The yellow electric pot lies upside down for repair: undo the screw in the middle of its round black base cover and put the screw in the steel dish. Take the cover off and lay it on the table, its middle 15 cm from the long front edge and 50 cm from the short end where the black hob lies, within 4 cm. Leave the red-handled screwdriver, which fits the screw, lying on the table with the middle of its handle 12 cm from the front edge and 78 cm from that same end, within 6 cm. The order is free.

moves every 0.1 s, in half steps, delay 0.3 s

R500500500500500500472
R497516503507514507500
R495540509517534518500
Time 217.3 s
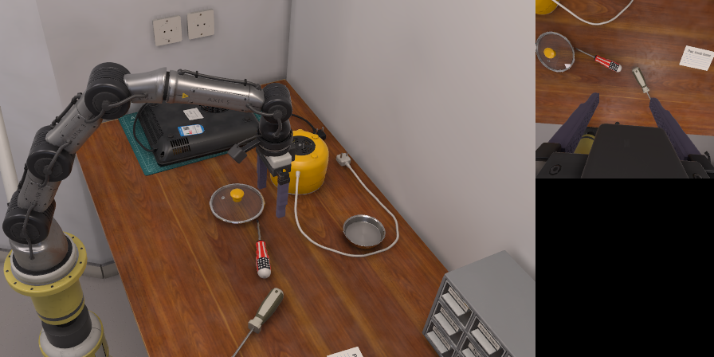C543 R507720470500600500542500409080e435649465

R492556512524546524500
R492556515527550524500
R494556513525550526500
R494556513523548529500
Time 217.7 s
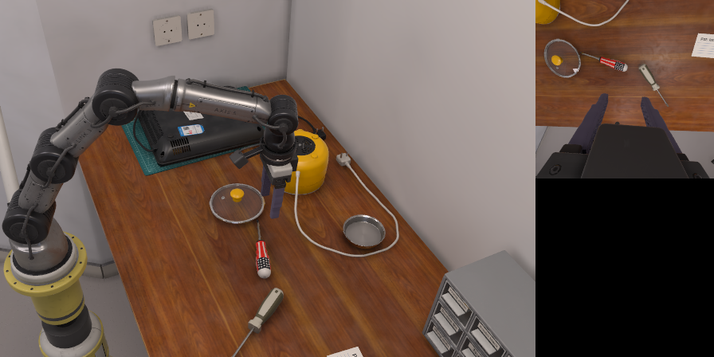C543 R506726471492599509526511404052e438651464

R495554514520550529500
R495552514520550529500
R495552512520550529500
R498550511519550530500
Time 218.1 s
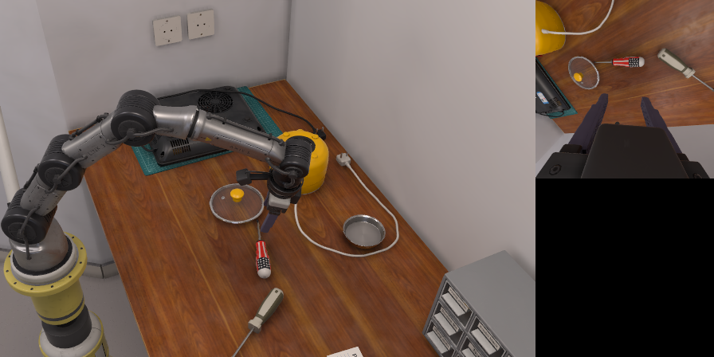C543 R505738474480593532485529406052e446659459

R499550513520548531500
R498550511520548531500
R498548511517548532500
R499548510516548533500
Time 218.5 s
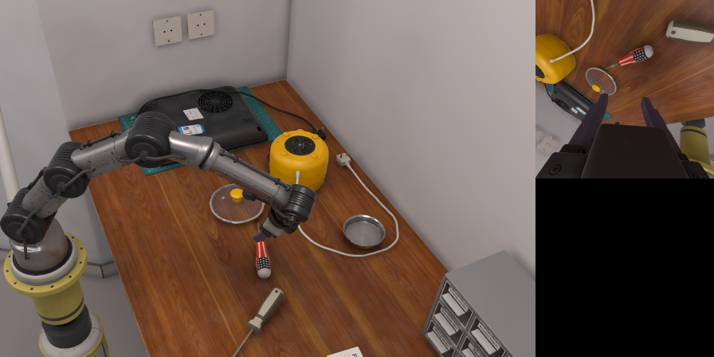C543 R504749477477581553444534424052e452666453

R501548511517548534500
R501548511516546536500
R502548510516546536500
R503548508517546534500
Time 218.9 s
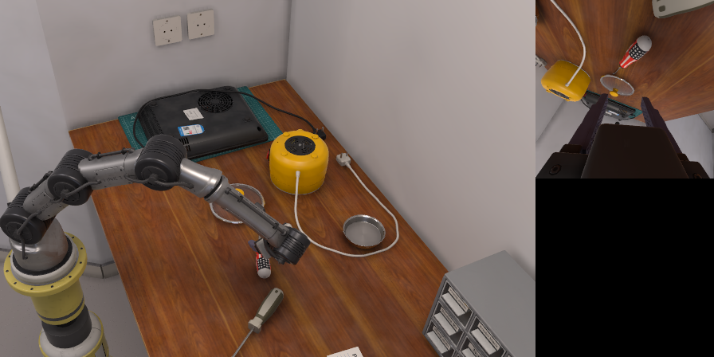C543 R504760479481567571414524455052e457674447

R500534506513534525500
R501514501505516512500
hold
R500500500
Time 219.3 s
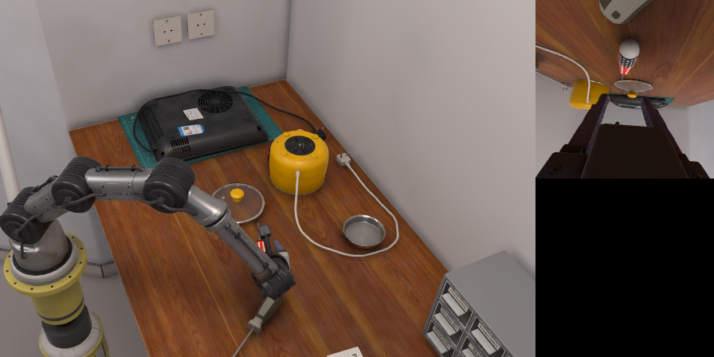C543 R504770482491553584401502488052e460683442

hold
R499514504
R502538510501498499500
R502552513501496499500
R502554513
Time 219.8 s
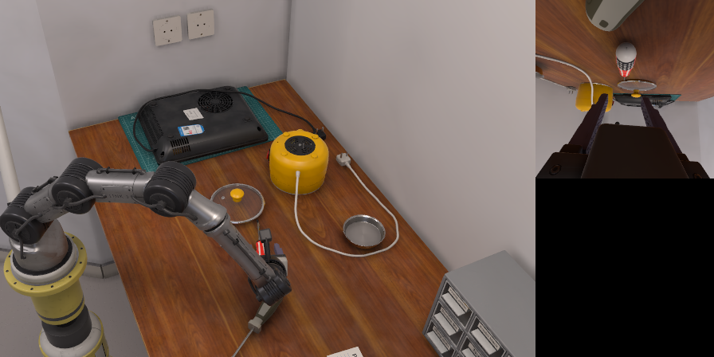C543 R504771482493552585400500492052e461684441

R503548511499498499500
R502542510
R500536508
R499534507
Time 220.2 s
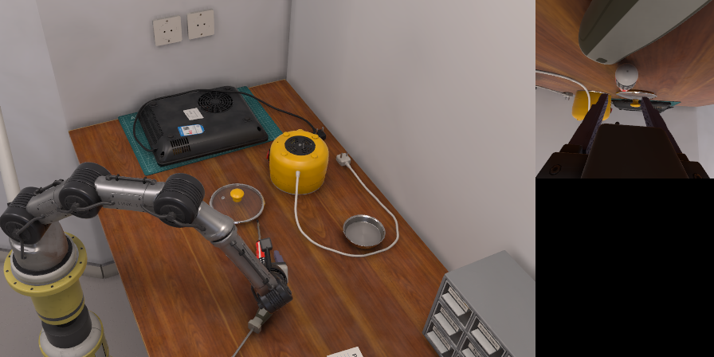C543 R505782484492552585400500490052e464692442

R500522506
hold
R500502500
hold
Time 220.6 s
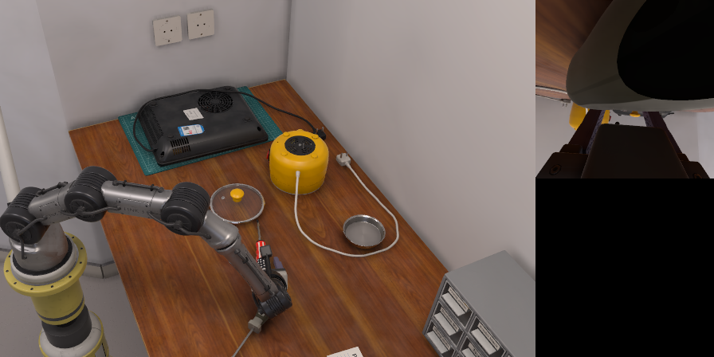C543 R505790486491552585401500490052e467698443

R500500500500500500460
R500500500500500500460
R500500500500500500460
R500500500500500500466
hold
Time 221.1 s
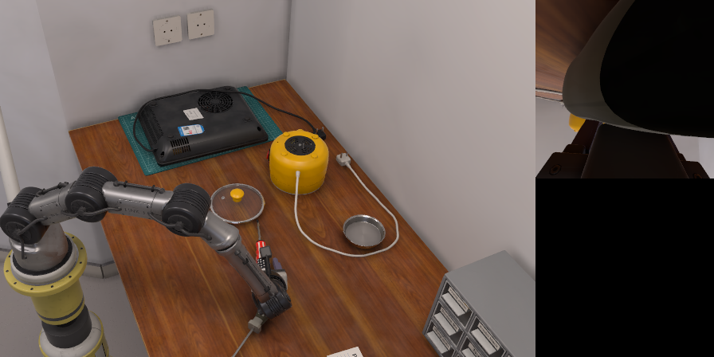C543 R505790486492552585401500490041e467699443

hold
R500470500
R500440500
R501420499
R500412500
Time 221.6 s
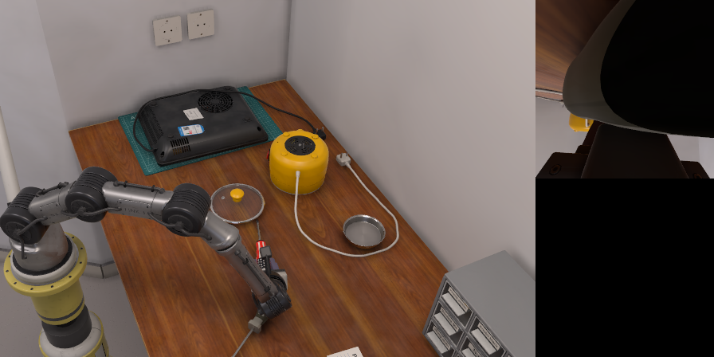C543 R505790486492552585401500490032e467699443

R502404504499496499500
R501402511496490496500
R500408524485476492500
R502414534475460486500
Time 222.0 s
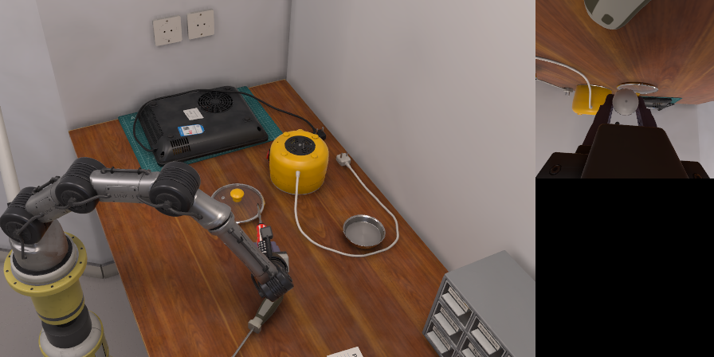C543 R505772486492553584401501490032e463687444

R504416541471450482500
R505418542469450480500
R507418544468454479500
R509418543468458476500
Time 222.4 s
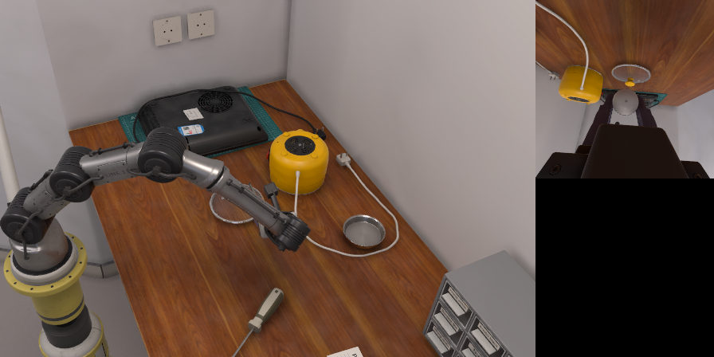C543 R505752492479565573406506467032e457674452

R512416543467460473500
R515418546469460472500
R519438557470464468500
R522462571470466465500
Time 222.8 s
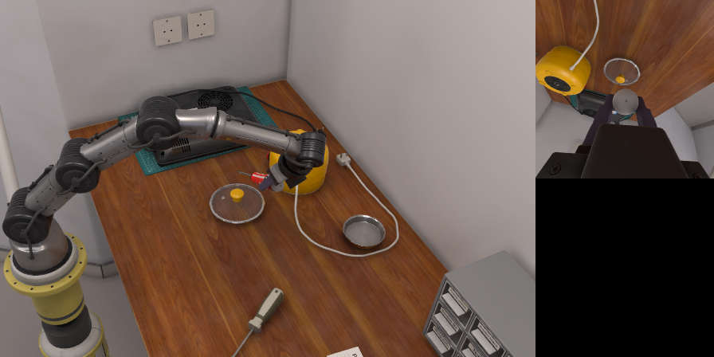C543 R507734502471585545424508436032e454667466

R526480585472470462500
R531492595475472459500
R534498597476472457500
R532496599478474456500
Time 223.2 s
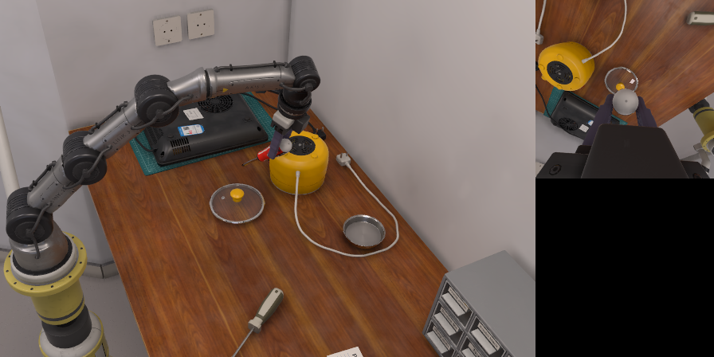C543 R512722515486598516446506416032e451665481

R534494600483478453500
R535492601487482451500
R534494597489484450500
R532496590490484454500
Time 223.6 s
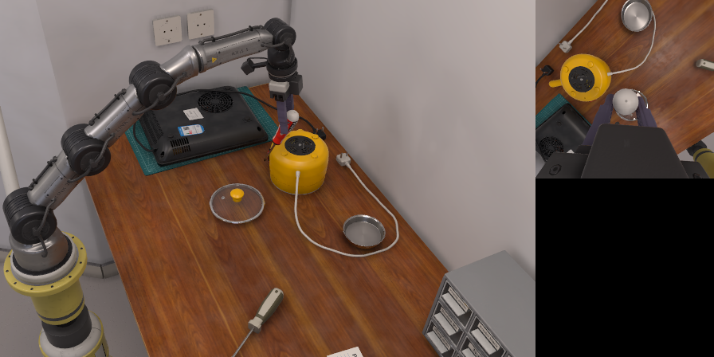C543 R518721537517599498466504406032e447669498

R524504575495488469500
R514516559499494486500
R511522545
R509522535
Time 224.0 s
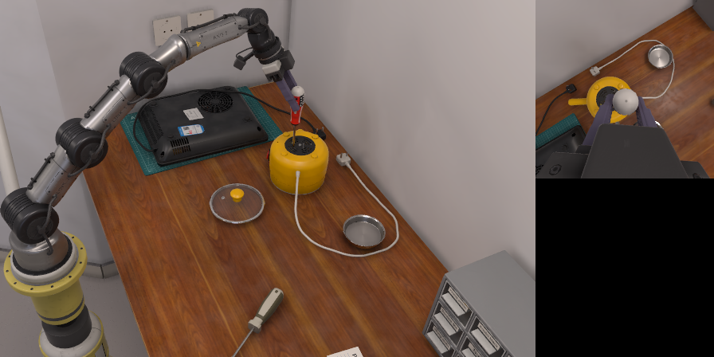C543 R525720557550587495480506402032e440671511

R505514521
hold
R500500500
hold
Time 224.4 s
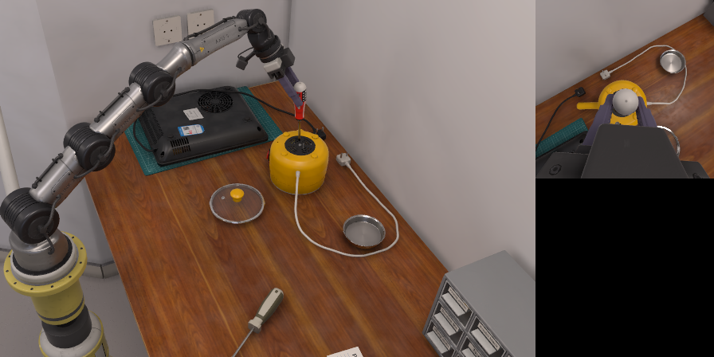C543 R528724566553585496482506402032e442682519

hold
R503504497
R507506495499500499500
R505506497
hold
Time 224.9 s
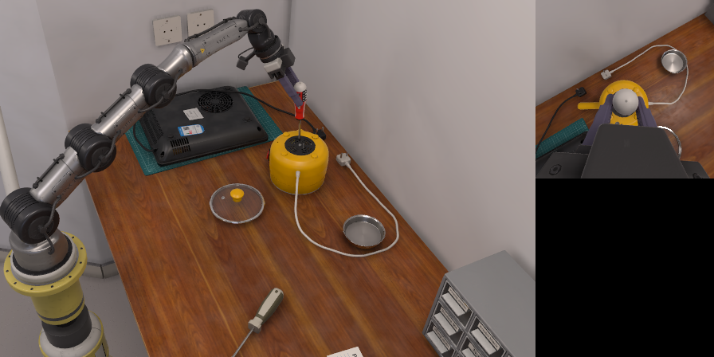C543 R528724567553585496482506402032e443684519

hold
R500500500
hold
hold
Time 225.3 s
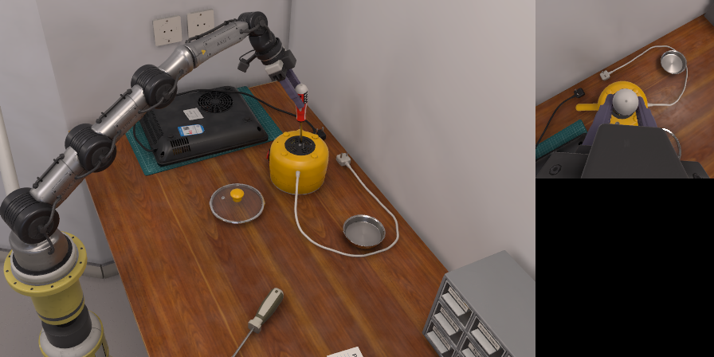C543 R529726566553584495482506402032e443684519

R499502501
R500506503500500503500
R500506503
R500504500
R500502500
R500506500
R500506500
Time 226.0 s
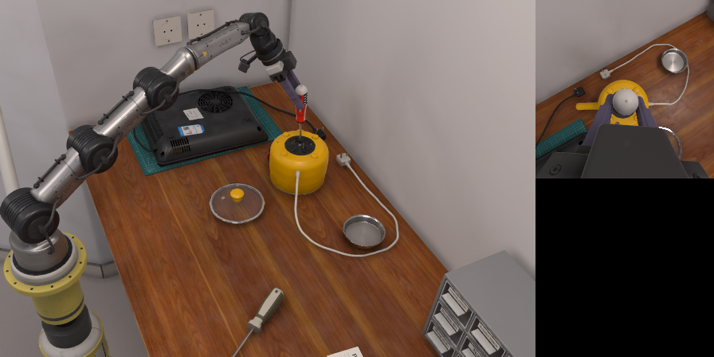C543 R529727567552585495482506402032e444686520

R500506500
hold
hold
R501510501
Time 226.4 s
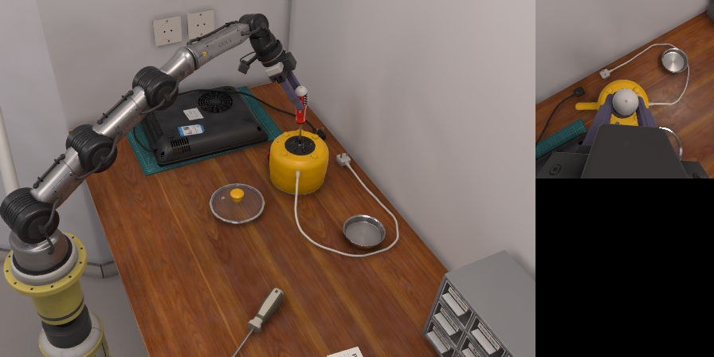C543 R529727567552585495482506402032e444685520

R499514501
R499516501
R501518501500496500500
R502520504497470500500
R502520504496442499500
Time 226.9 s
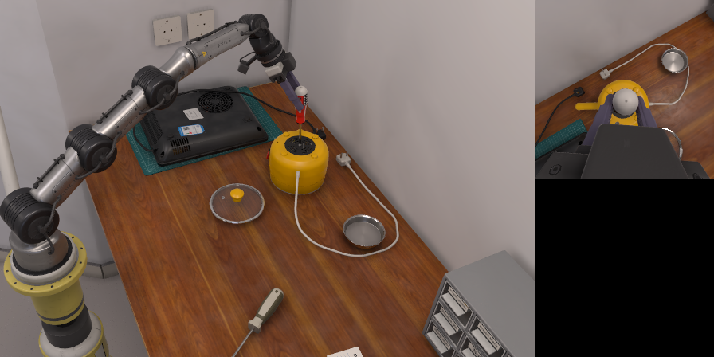C543 R528728567553585495482506402032e443685520

R497520503496428499500
R496520502496426499500
R496520502493426499500
R496520502493426499500
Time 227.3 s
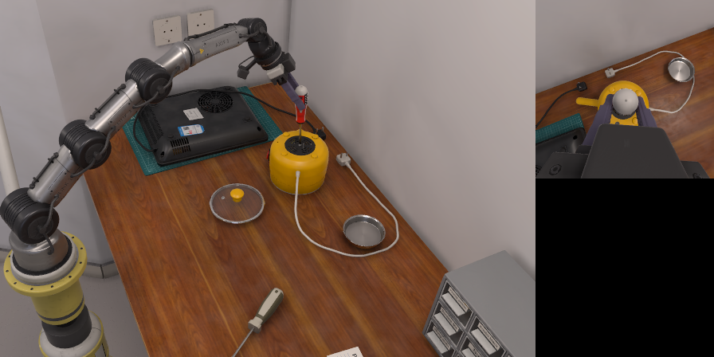C543 R529727567554584506503505400033e441676514

R494520500493426499500
R496520499491426498500
R496520499491424498500
R496520499491426498500
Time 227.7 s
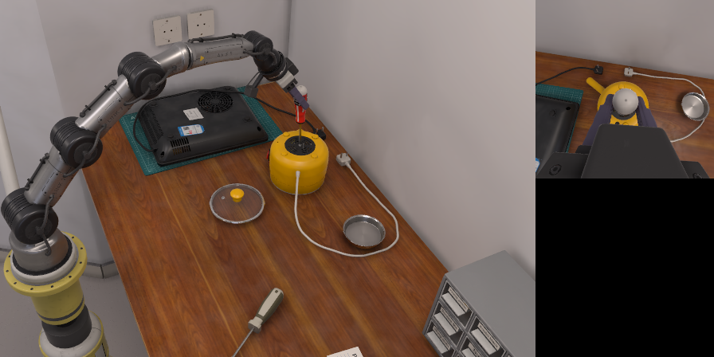C543 R528727568546583532555501416032e441668505

R496520499490426496500
R497520497490430496500
R500514497494456497500
R500510497
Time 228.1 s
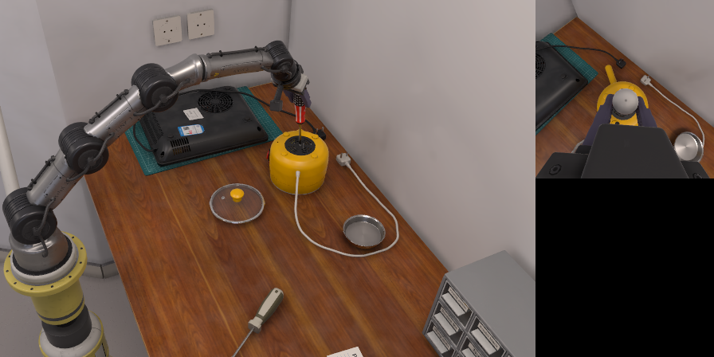C543 R528727568526583549591497458032e449673500

hold
R501508499
hold
hold
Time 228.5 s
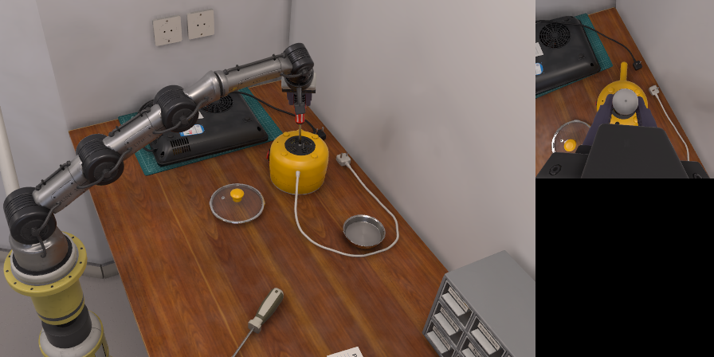C543 R527727568510584553599495490032e457684501

R501506499500500500500
R500502500501498501500
R500496500
R499488501501504501500
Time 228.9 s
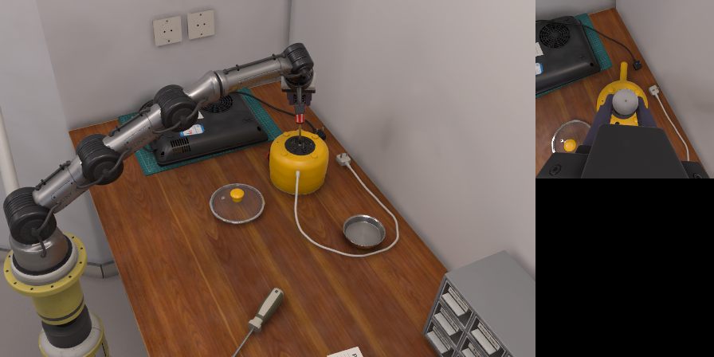C543 R527727568510584553599495490032e457684501

R501488501503526503500
R503492500503548503500
R501496499503560503500
R501498499503570503500
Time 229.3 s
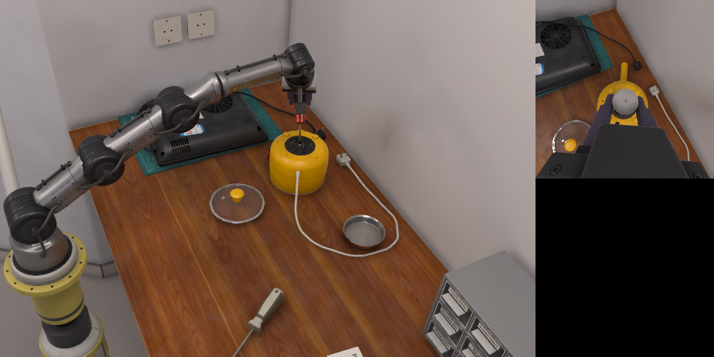C543 R527727568509584554599496489032e457684500

R501500499503576503500
R501498499504576504500
R503498500506574503500
R503500500504574504500
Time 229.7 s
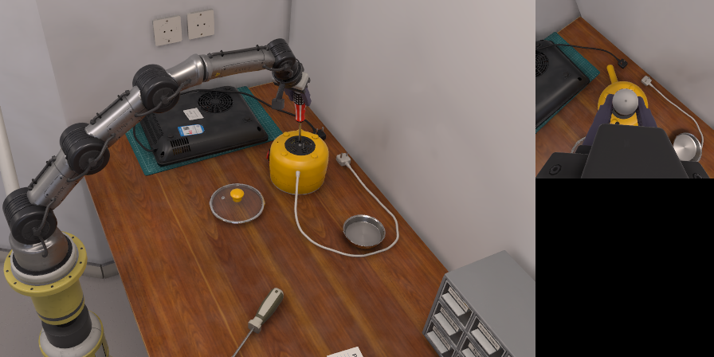C543 R528726568530583547585499448032e447670500

R501500499504576504500
R503498497506576503500
R503498497506576503500
R503500497504574504500
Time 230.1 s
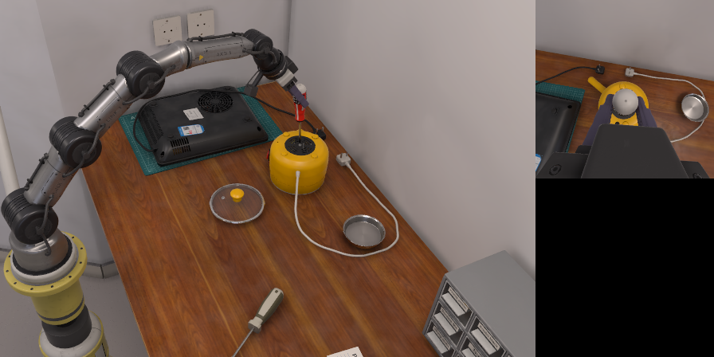C543 R528726567549583527545503411032e440667506

R500504497503548503500
R499508499501518501500
R500506500
R500508500
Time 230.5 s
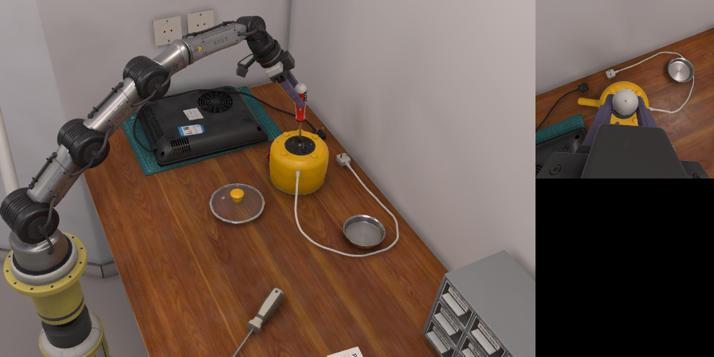C543 R528725567554584500490506401032e442679517

R501506501
R501508501
hold
hold
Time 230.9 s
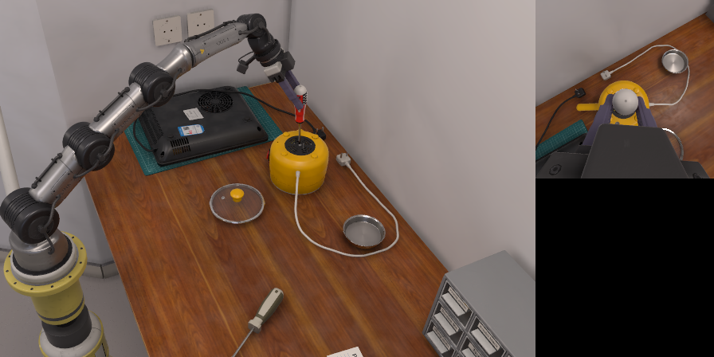C543 R528727567554584496482507402032e442682519

R501502501
R500496500
R500494500
R500496500
hold
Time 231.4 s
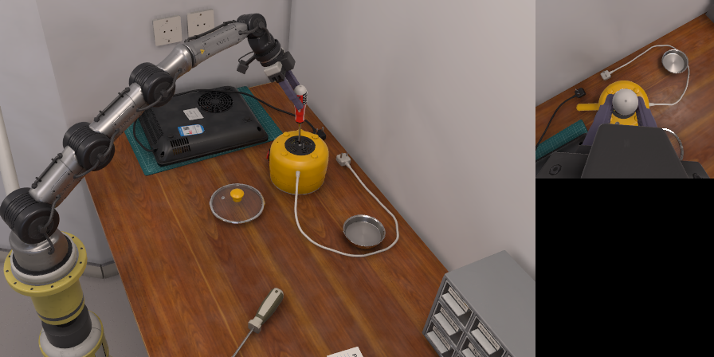C543 R528727567554584496482507402032e443683519

R500502500
R500504500
R500506500
R500506500
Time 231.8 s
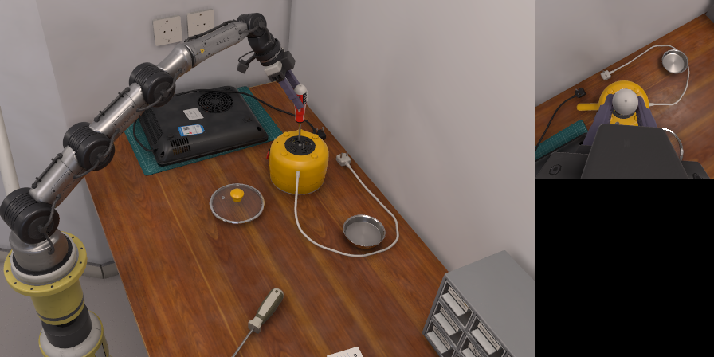C543 R528726567554584496482507402032e442683519

R500508500
hold
hold
R501502501500500500500
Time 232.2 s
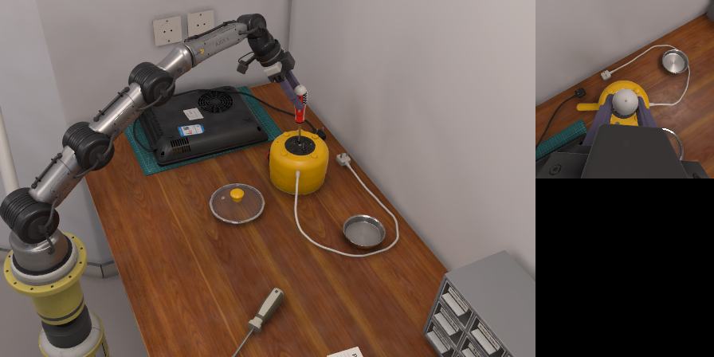C543 R528727567554584496482507402032e442682519

R500496500
R500494500
hold
R500500500
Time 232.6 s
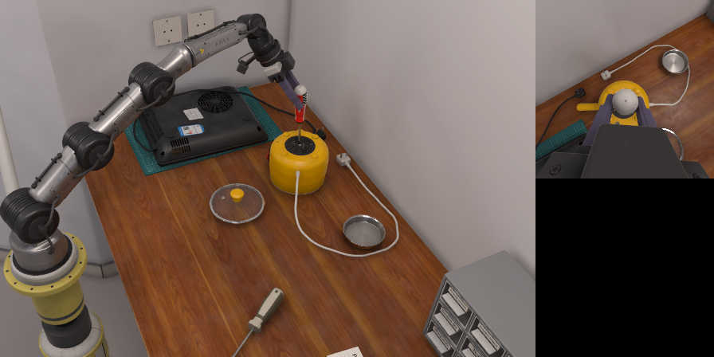C543 R528727567554584496482507402032e442682519

R500502500
R500504500
R500506500
R500506500
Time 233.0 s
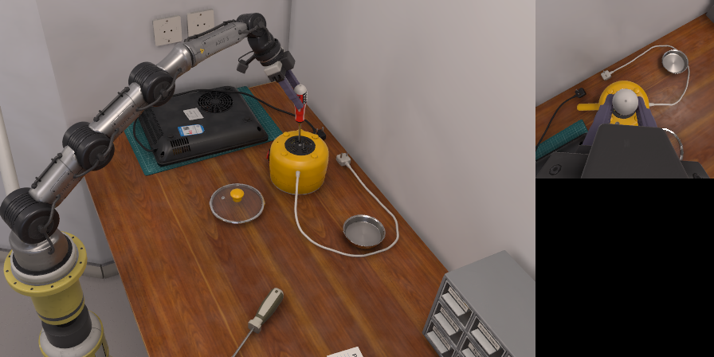C543 R528726567554584496482507402032e442682519

R500508500
hold
R501508501
hold
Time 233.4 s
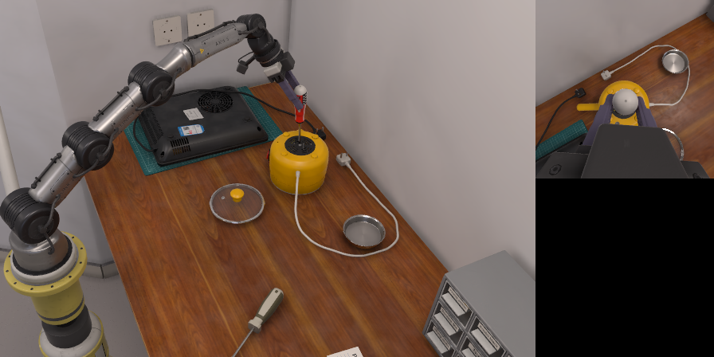C543 R528727567554584496482507402032e442682519

hold
R500502500
R500496500
R500494500
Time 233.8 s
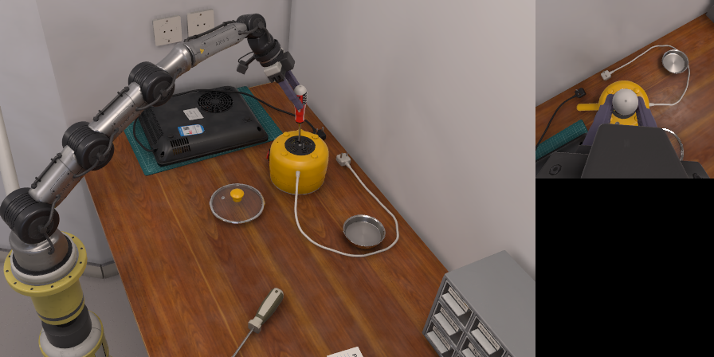C543 R528727567554584496482507402032e442682519

hold
R500500500
R500502500
R500504500
R500506500
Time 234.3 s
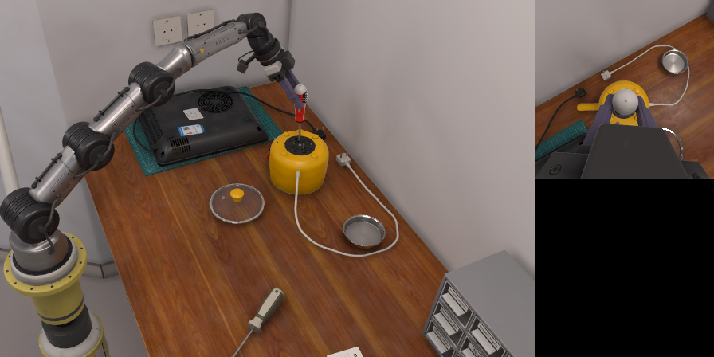C543 R528726567554584496482507402032e442682519

R500506500
R501508501
hold
hold
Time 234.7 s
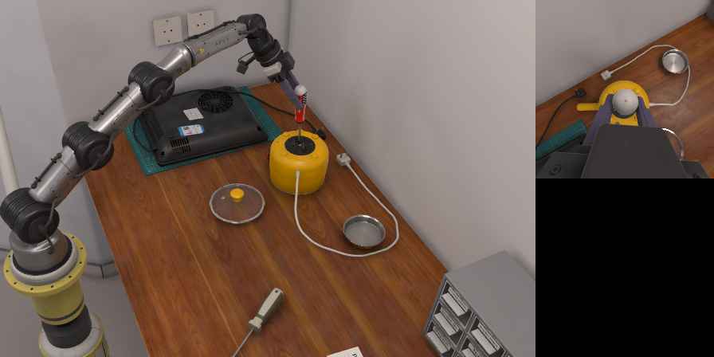C543 R528727567554584496482507402032e442682519

R501502501
R500496500
R500494500
hold
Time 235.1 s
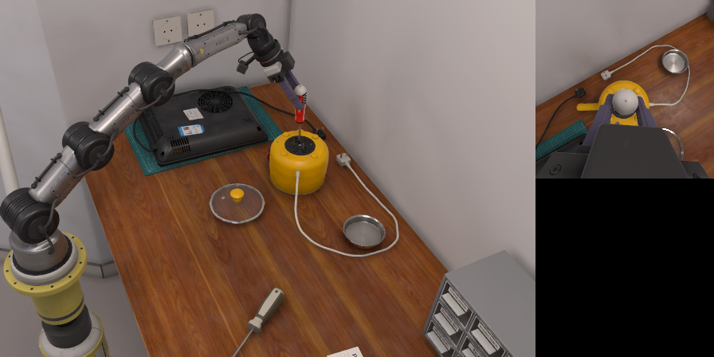C543 R528727567554584496482507402032e442682519

R500500500
R500502500
R500504500
R500504500
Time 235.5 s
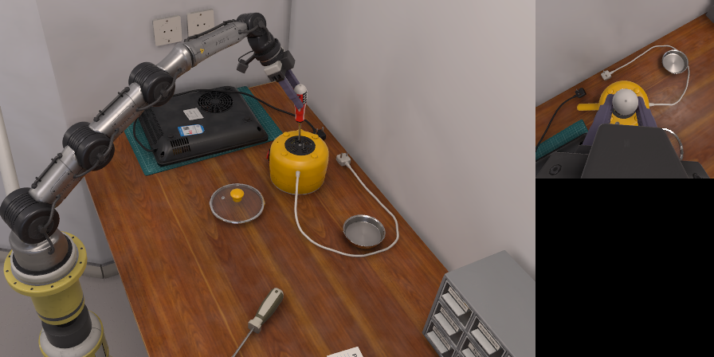C543 R528726567554584496482507402032e442682519

R500506500
R500508500
hold
hold
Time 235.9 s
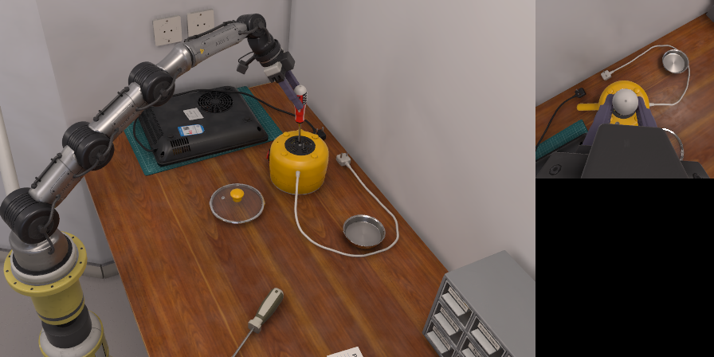C543 R528727567554584496482507402032e442682519

R501500501
R501494501
R501492499
R503496497
R501502499
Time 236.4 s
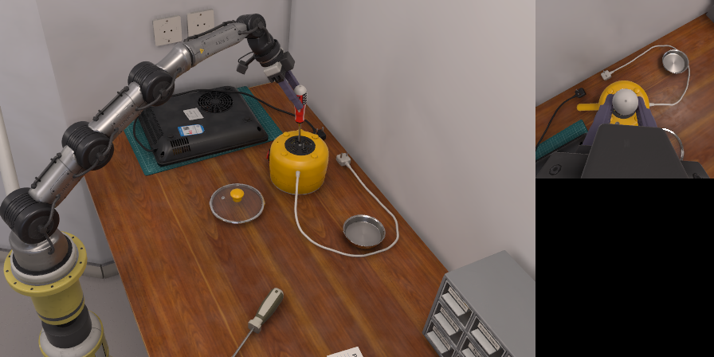C543 R528727567554584496482507402032e442682519

R500504500
R501504501
R501506501
R500506500
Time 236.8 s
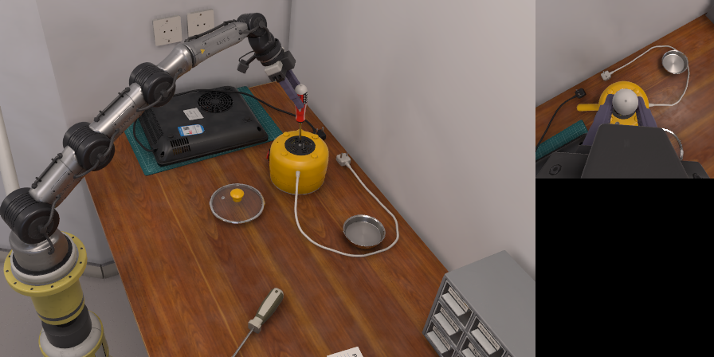C543 R529726567554584496482507402032e443682519

R500504500
hold
hold
R501506501
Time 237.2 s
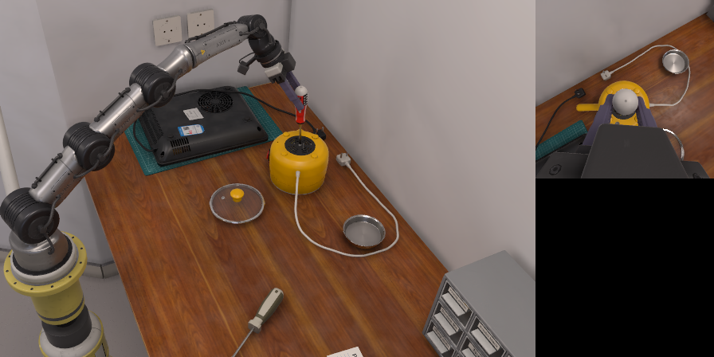C543 R529727567554584496482507402032e443682519

R501510501
R501512501
R501512501500496500500
R503512503499470499500
R502512504497442497500
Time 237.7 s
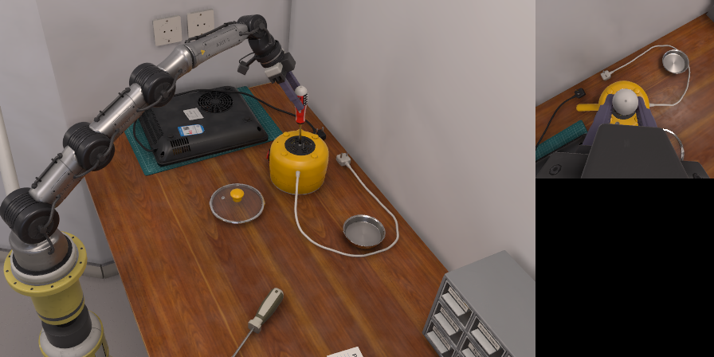C543 R529727567554584496482507402032e443683519

R500514503496428496500
R497514503496426496500
R496514502494428497500
R496514502494430497500
